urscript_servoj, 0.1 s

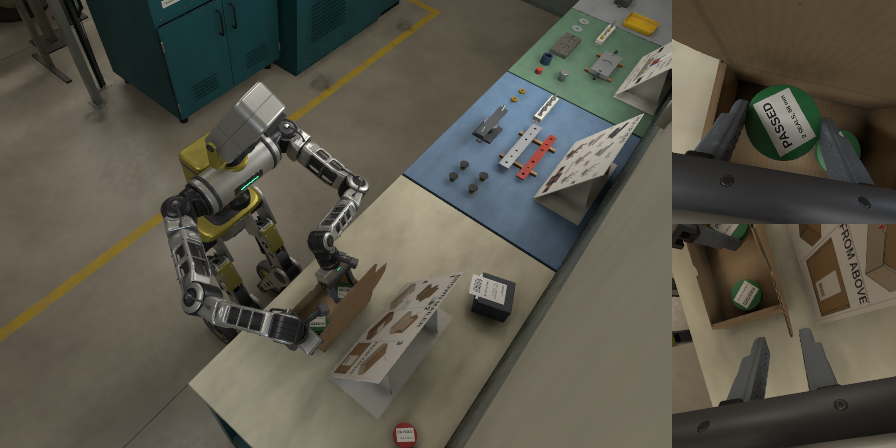R joints 89 31 -52 52 -92 108 -62, 575 -232 240, 5 41 -91, 100 -7 2, 30. L joints 75 9 -71 90 -136 97 71, 527 -18 113, 52 0 -86, 0 -100 0, 67. Torso joints 385. Base. Camera 877 -606 1444, -33 47 -82, 77 64 6
servoj([1.5612, 0.5457, -0.9022, 0.9137, -1.6004, 1.8871, -1.0852]) # right
rq_move(185) # right
servoj([1.3039, 0.1528, -1.2383, 1.5780, -2.3735, 1.6960, 1.2320]) # left
rq_move(101) # left
set_torso([0.385])
set_base([0.000, 0.000, 0.0000])

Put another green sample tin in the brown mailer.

servoj([1.5899, 0.4799, -0.9414, 0.8135, -1.6294, 1.9068, -1.1743]) # right
servoj([1.3045, 0.1532, -1.2370, 1.5794, -2.3727, 1.6971, 1.2319]) # left
rq_move(134) # left
set_base([0.000, 0.000, -0.0001])
